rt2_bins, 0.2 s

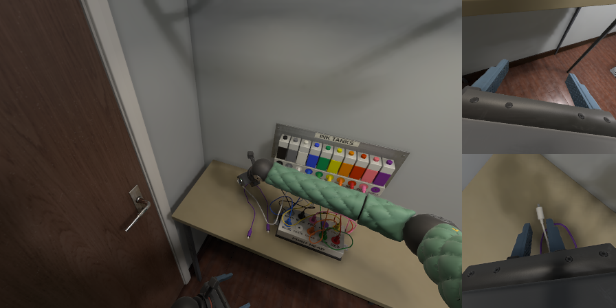R 847 -25 915, 49 32 -81, 54 -84 0, 26. L 417 -5 813, 48 -72 -50, -83 -56 0, 100. Base. Camera 144 3 1673, 76 3 -65, 4 -100 0

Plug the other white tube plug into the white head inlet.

0 136 132 121 128 125 130 196 128 128 128 128 128 128 23 128 128 128
